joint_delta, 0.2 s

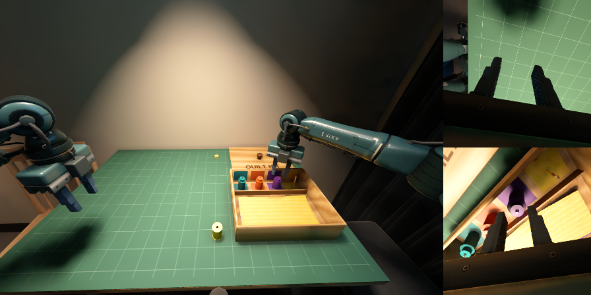R joints 91 38 -89 78 -90 92 70, 548 -228 886, 0 0 -100, -49 -87 0, 31. L joints 123 74 -110 117 -76 97 133, 373 335 966, -1 0 -100, 100 1 -1, 44. Torso joints 308. Base. Head -1 31. Camera 119 -1 1259, 86 -1 -52, -2 -100 0

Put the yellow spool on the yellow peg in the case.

R515499507513510519518500 B500500500
